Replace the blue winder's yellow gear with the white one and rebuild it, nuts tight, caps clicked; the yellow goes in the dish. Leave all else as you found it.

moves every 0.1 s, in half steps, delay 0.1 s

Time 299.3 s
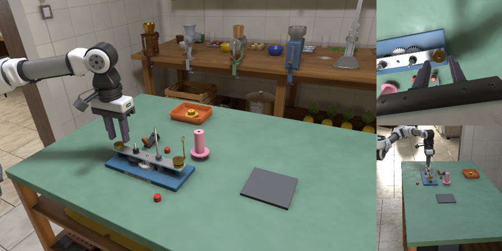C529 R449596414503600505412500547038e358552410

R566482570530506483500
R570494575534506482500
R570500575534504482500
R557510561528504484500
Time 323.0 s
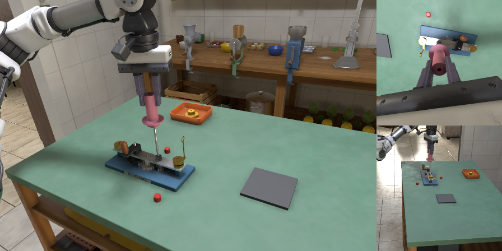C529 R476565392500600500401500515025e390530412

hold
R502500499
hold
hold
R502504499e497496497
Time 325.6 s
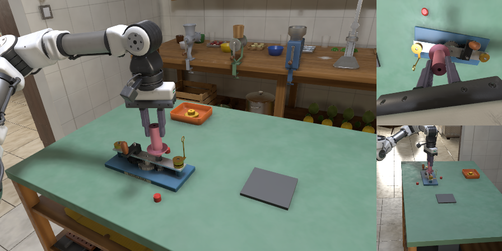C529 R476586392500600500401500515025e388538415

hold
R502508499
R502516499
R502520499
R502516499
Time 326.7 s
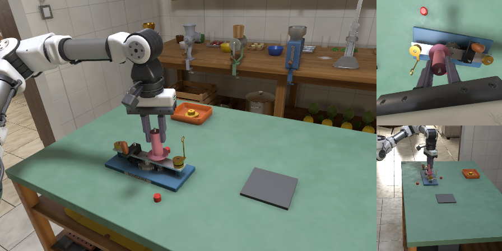C529 R476590392500600500401500515025e388539416

hold
R501494502
R498472501
R499446503500502500500
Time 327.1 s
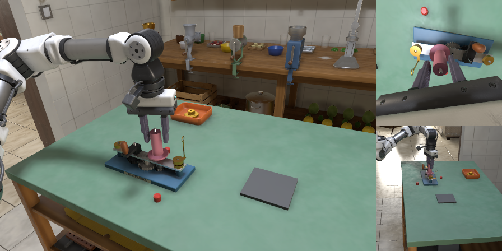C529 R476589392500600500401500515037e388539416

R501432508500506500500
R503440520500510500500
R505496540500518500500
R507556557500524500500e497538516
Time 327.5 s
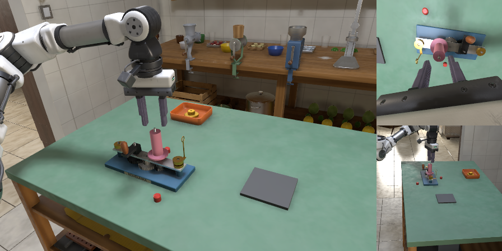C529 R476577395501600500402501520037e389537415

R507588563500528500500
R507592563500530500500
R507590563500528500500
R508588559502526499500
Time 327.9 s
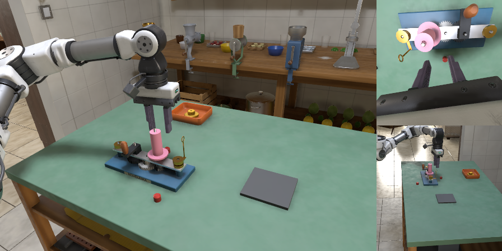C529 R478595408500600499408500540037e388549419

R506576542502520499500
R502556525500512500500
R501530510
hold
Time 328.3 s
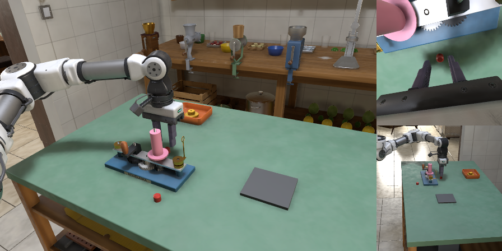C529 R479609416500600499414501551037e388557421

R500500500502500499500
hold
R500502500500500500491
R500512500
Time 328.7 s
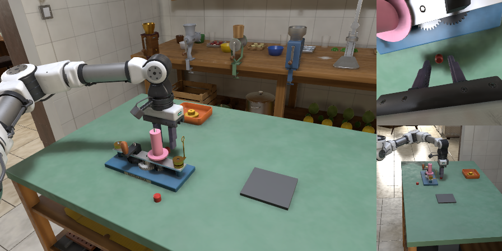C529 R479609416500600500414500551037e388557421

R502524499
R502526499
R502522499
R499512498
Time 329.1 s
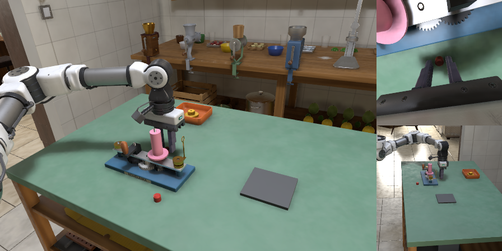C529 R479614416500600500414501551028e388559422

hold
R500500500
hold
R500500500500500500472
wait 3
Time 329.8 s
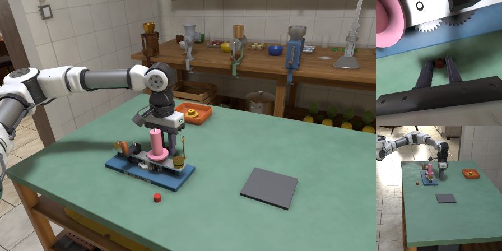C529 R479615416500600500414501551027e388559422

hold
hold
R500496500
R497478499
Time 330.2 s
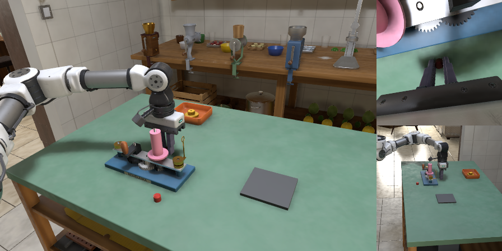C529 R479615416500600500414501551017e388559422

R492458494
R475442483
R461432471
R449432463
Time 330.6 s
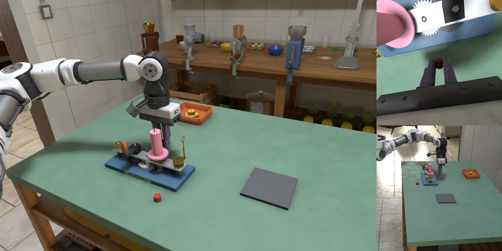C529 R475603413501600500414501551017e384553420

R443436458
R439442458501500502500
R441452459
R457480468
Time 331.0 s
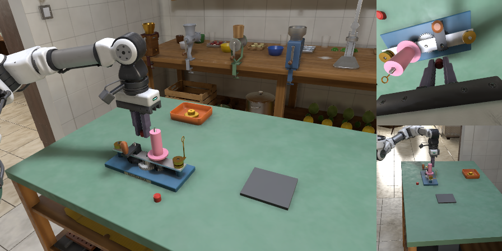C529 R462591404500600501414500551017e373547415

R477510483
R491520492
R497514497
R500508500
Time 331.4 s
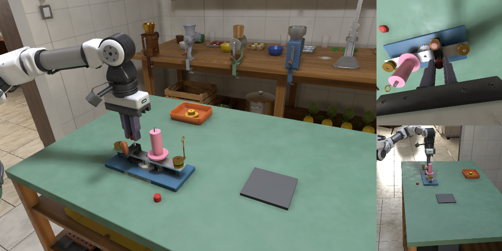C529 R459593402500600500414500551017e370549415

R501508502
hold
R500504500
hold
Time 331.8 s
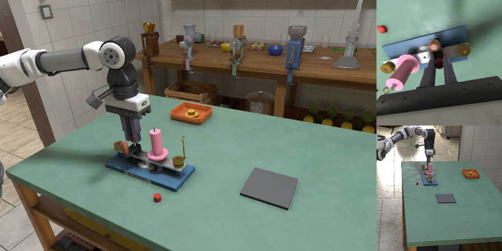C529 R459594402500600500414500551017e370549415

hold
hold
R500512500
R500524500
R500520500
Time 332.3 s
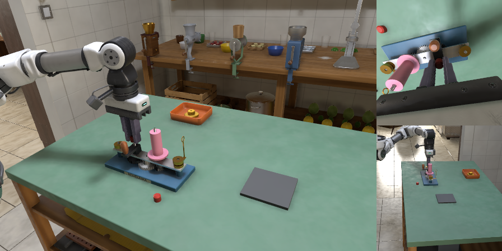C529 R459596402500600500414500551017e370550415

hold
hold
hold
R499506498
R499514498
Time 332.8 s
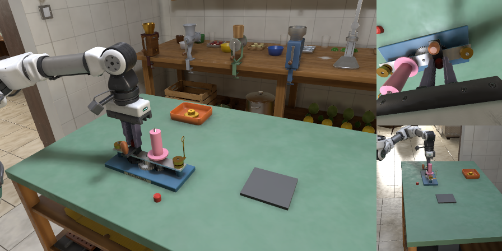C529 R459598402500600501414500551017e370551415

R499520498
R499526498
R499528498
hold
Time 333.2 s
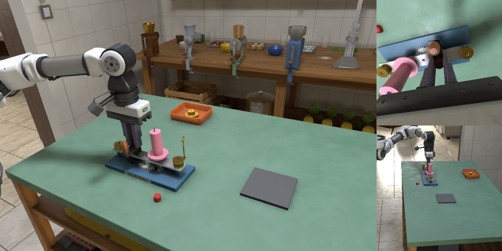C529 R459598402501600501414500551017e370551416

hold
R499518498
R499512498
R499504498
R499498498
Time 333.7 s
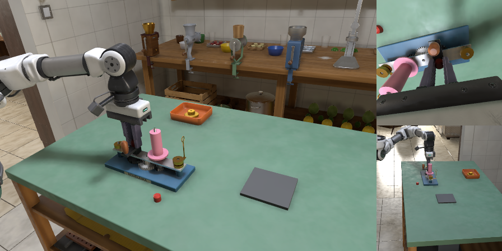C529 R459598402500600501414500551017e370551415

R499496498
hold
hold
R499496498500500500515
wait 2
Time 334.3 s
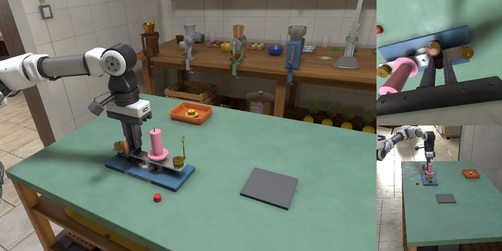C529 R459598402500600500414500551018e370551415

hold
hold
hold
R500486500
R501460497
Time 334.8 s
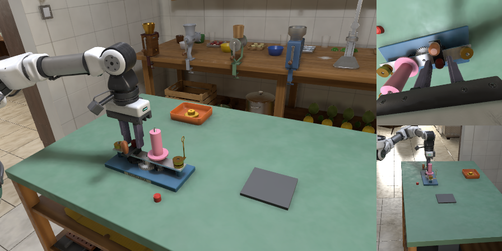C529 R459598402500600500414500551032e370550415

R508444480
R520442455
R533468431
R540508419
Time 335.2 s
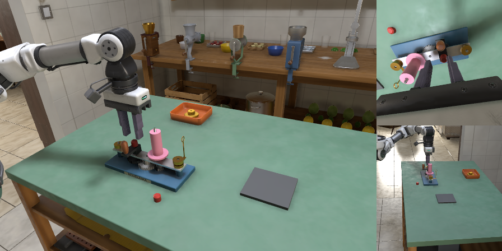C529 R462587395500600501414500551032e376543415

R541542416
R538558419
R537564424e566496509
R536568426
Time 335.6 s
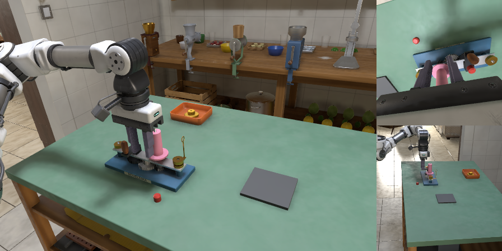C529 R470596378500600501414499551032e390542417

R529564437
R519554457
R510536480
R504516492
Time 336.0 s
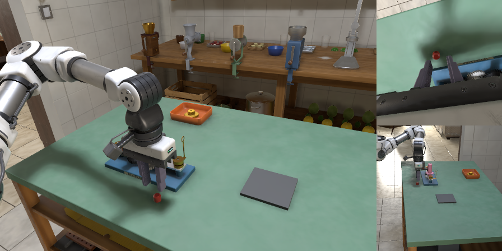C529 R475608367499600500414499551032e401543418

R502504499
hold
hold
hold
R500512500500500500496
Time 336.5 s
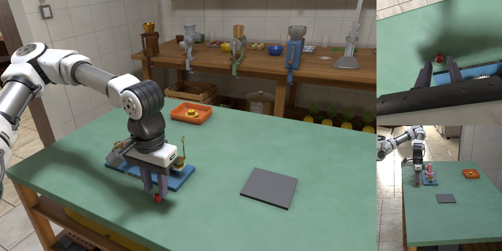C529 R476609366500600500414500551032e401543418

R500524500
R500528500
R501522502
R500512500
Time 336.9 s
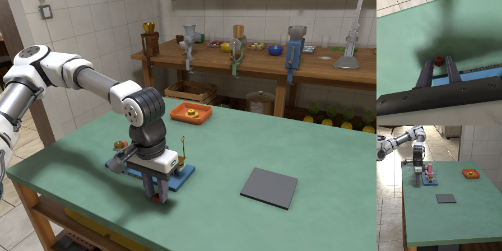C529 R476614366500600500414500551028e402545419

hold
hold
hold
R498500501499500498472
hold
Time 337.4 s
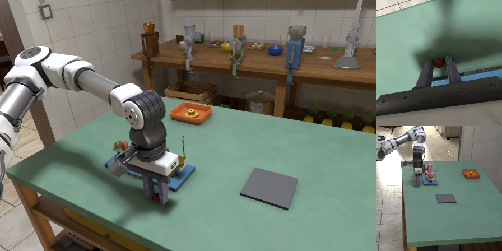C529 R475615366500600500414500551028e402546419

R500500500500500500500
hold
hold
hold
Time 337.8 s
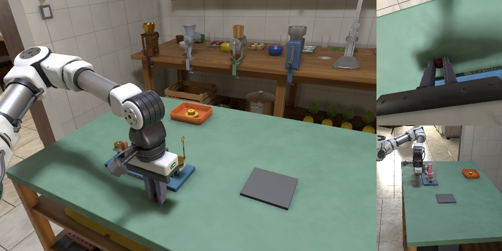C529 R475615366500600500414500551017e402546419

R501488502
R500466506
R499442515
R499424528
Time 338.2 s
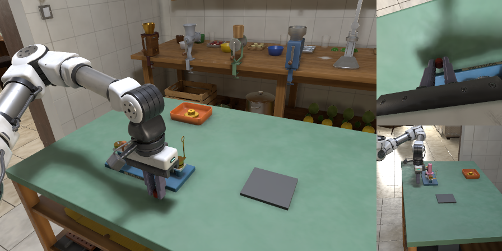C529 R475608368500600500414500551017e400543418

R499414540
R499412547
R500414549
R500414551
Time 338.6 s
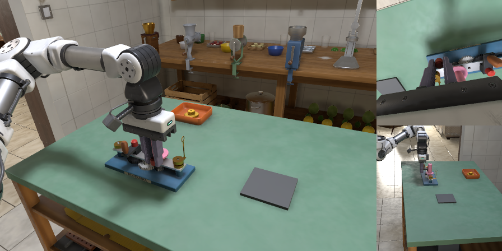C529 R476590377501600500414501551017e394539416

R500418555
R499428564
R499456558
R500494542
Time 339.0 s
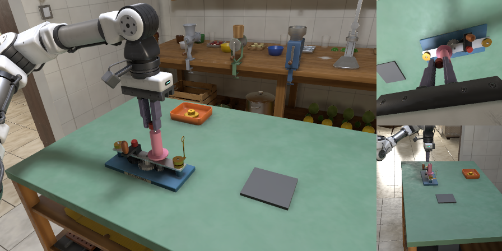C529 R476575389500600500414501551017e390536415

R501516523
R501516508
R501510502
R500508500
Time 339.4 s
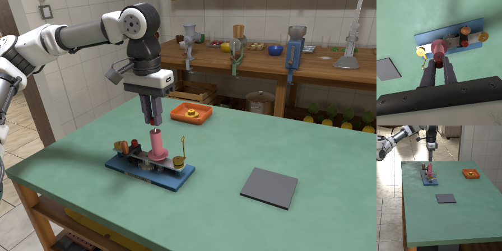C529 R476578392500600500414500551017e390538416

R500506500
R500504500
hold
R500502500
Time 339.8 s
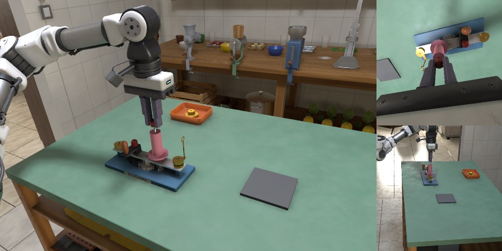C529 R476579392500600500414500551017e389538416

hold
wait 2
R499500498
hold
R499502498
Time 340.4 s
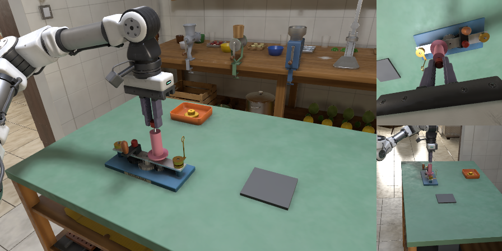C529 R476579392500600500414500551017e389539416

R499504498
R500514500e497498499
R500520500
R500516500
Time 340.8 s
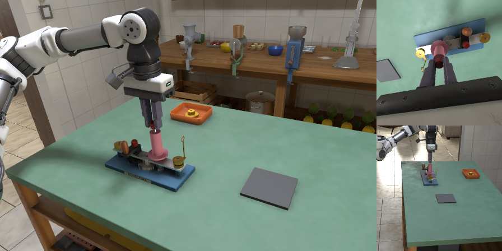C529 R476581392500600500414500551017e389538416

hold
R499502498
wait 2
R499506498
R499514498
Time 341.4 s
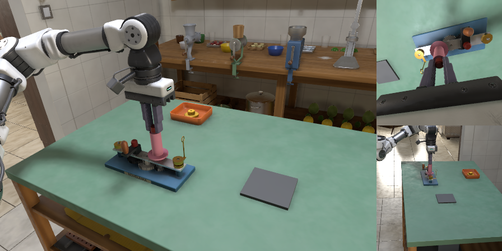C529 R476582392501600500414500551017e389539416

R499520498
R499526498
R499528498
hold
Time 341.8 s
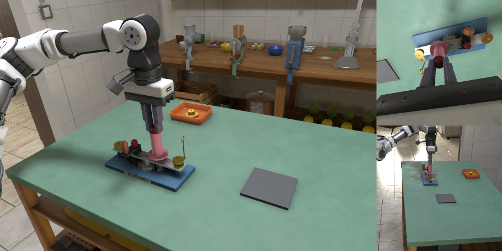C529 R476583392501600501414500551017e389539416

hold
hold
R499516498
R499510498
R499504498
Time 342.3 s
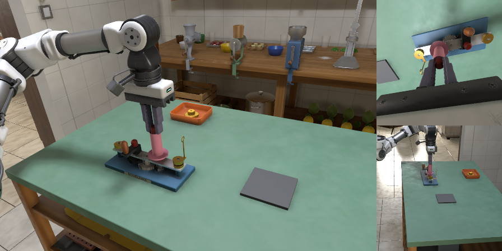C529 R476583392501600501414500551017e389539416

R499498498
R499496498
hold
hold
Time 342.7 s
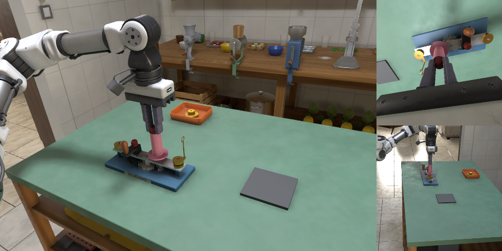C529 R476583392501600501414500551017e389539416

R499496498498500501540
R499496498498500501540
R499496498501500502540
R499496498501500502540
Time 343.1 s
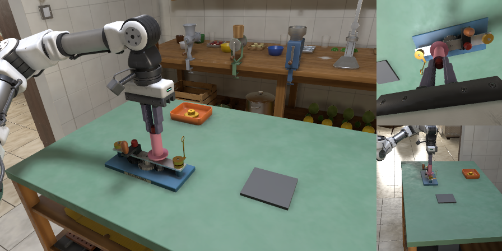C529 R476583392501600500414501551017e389539416

R499498498500500500536
hold
hold
hold
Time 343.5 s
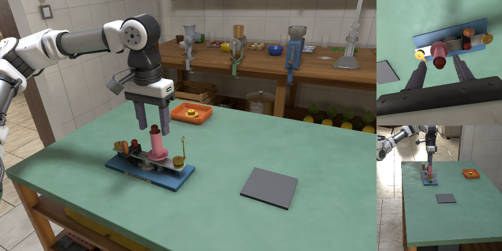C529 R475583392501600500414500551060e389539416

R500488500
R500466500
R496440495
R487420487
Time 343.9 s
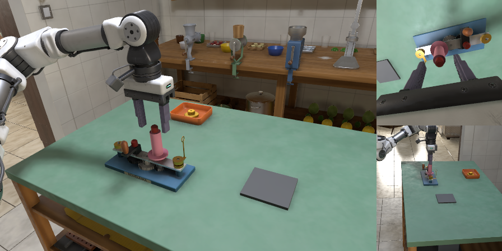C529 R475578392501600500414500551060e389537415

R476414479
R466418467
R464432464
R471450470
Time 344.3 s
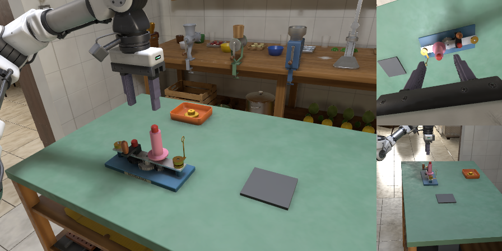C529 R470560386501600500414500551060e386529411

R481470481
R491488492
hold
hold
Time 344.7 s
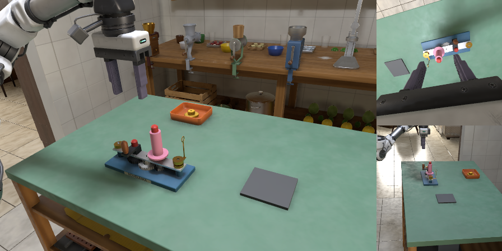C529 R466555383501600500414500551060e385528410

hold
hold
hold
hold
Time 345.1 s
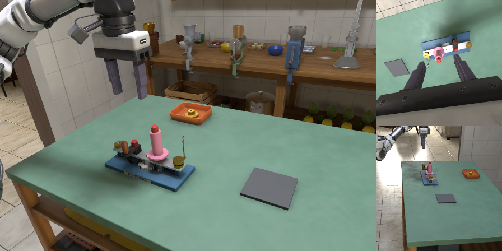C529 R466555383500600500414500551060e385528410

hold
hold
hold
hold
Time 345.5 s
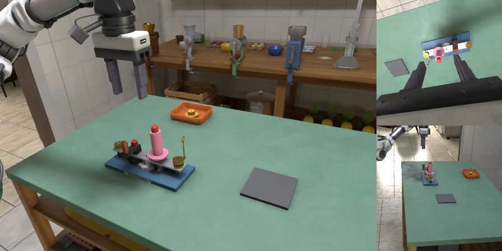C529 R467555383500600500414500551060e385528410

done
